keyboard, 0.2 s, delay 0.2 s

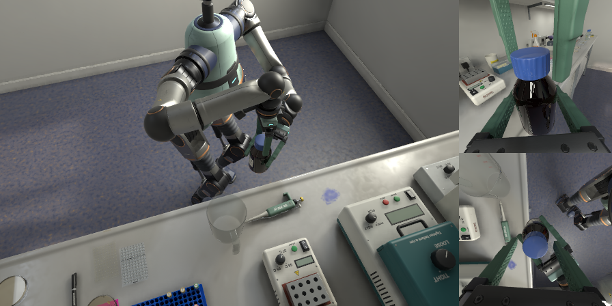R 102 757 558, 0 100 -1, -18 1 98, 73. L 92 831 544, -54 28 -79, -83 0 56, 69. Camera 1891, 0 83 56, 100 0 0

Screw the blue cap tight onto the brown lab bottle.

R> a1 f1 s1 L> x10
